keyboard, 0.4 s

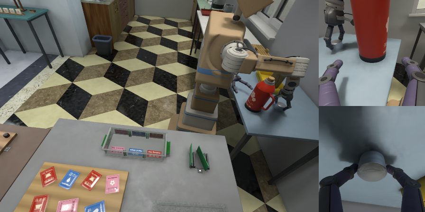R 898 744 800, 31 95 8, -24 0 97, 53, tips 0 -35 146, 0 35 147. L 665 712 918, 35 18 -92, -93 0 -36, 124, tips 0 71 146, 0 -70 147. Base. Camera 1552, 4 71 71, 100 -6 0

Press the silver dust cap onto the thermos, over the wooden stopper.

R> r9 x19 thumb 0 33 -15 index 0 -44 -25
